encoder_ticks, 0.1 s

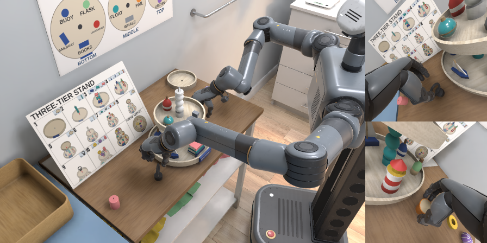R joints 72 54 -83 122 40 -76 93, 545 -40 34, 0 -1 -100, 100 0 0, 49, tips 17 14 124, 26 79 125, 6 80 124, -13 40 67. L joints 88 86 -95 106 89 -37 21, 639 300 98, 0 0 -100, -93 36 -1, 41, tips 16 -18 124, 26 -75 125, 6 -76 124, -13 -40 67. Torso joints 543. Base. Camera 393 1018 970, 16 -72 -68, -98 -21 0
2869,2666,1102,3441,2498,1180,3106,49,17,14,124,26,79,125,6,80,124,-13,40,67,3044,3027,965,3252,3056,1627,2282,41,16,-18,124,26,-75,125,6,-76,124,-13,-40,67,543,0,0,2048

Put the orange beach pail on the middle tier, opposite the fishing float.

2867,2666,1101,3443,2497,1180,3107,47,17,16,124,26,78,125,6,79,124,-13,40,67,3044,3027,965,3252,3056,1627,2282,41,16,-18,124,26,-75,125,6,-76,124,-13,-40,67,543,0,0,2048
